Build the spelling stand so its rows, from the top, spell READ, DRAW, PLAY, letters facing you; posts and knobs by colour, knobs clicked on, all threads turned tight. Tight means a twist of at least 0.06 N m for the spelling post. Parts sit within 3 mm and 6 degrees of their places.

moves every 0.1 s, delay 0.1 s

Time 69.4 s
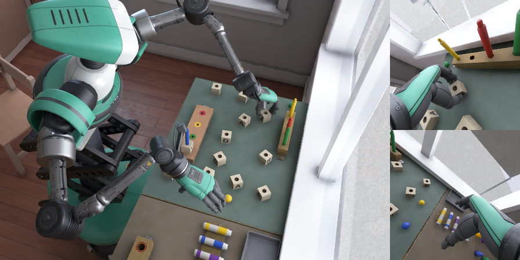C551 R506746386500600500595500469096t515488623i521606624m504606625r487607622l472604602e414736362 L571781495500600500407500464030t515475624i524430625m506430625r490460561l479460555e506706555

L499481500e497490502
L497465499500504500500r500500497l500499498e494484507
L493452497500506500500e491482510
L487444493500508500500e488478512
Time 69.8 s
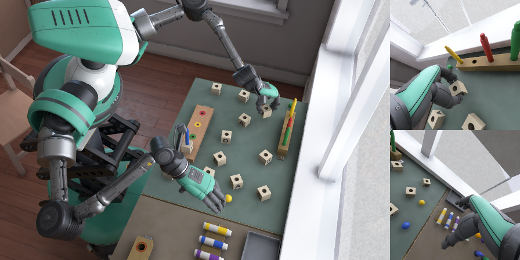C551 R507746385500600500595500469096t515488623i521606624m504606625r487607622l472604602e414736362 L570769494501600500405500469030t515475624i524430625m506431625r491460558l479460553e503701558

L480447490500510500500r499499498l500499498e489480509
L472451484500512500500e488480509
L464459481500512500500
L458467477500513500500r500498499
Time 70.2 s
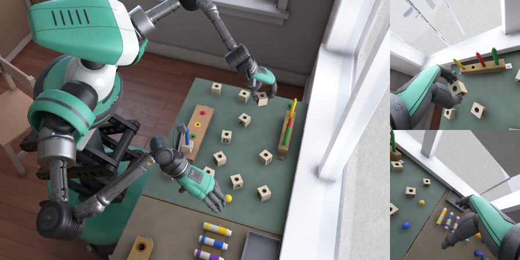C551 R506746386500600500595500469096t515488623i521606624m504606625r487607622l472604602e414736362 L559749488501600500401501484030t515475624i524430625m506431625r490459556l478459551e499693562

L454476475500514500500
L451485473500514500500
L449491472500514500500e495489496
L448496471500514501500e496488493
